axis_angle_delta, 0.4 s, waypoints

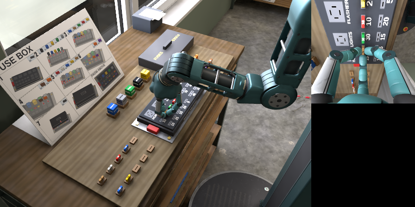R 392 21 63, 0 1 -100, -77 64 1, 7, tips 0 -12 152, 11 6 152, -10 6 151. Base. Camera 192 638 756, 25 -66 -71, -94 -35 -1

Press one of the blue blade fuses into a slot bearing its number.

position: 2.4 5.1 2.0; rotation: -0.99 -0.10 0.06 0.7; gripper: 1.3; thumb: 0.0 -0.3 0.0; index: 0.2 0.1 0.0; middle: -0.2 0.1 0.0
base: 0.0 0.0 0.0
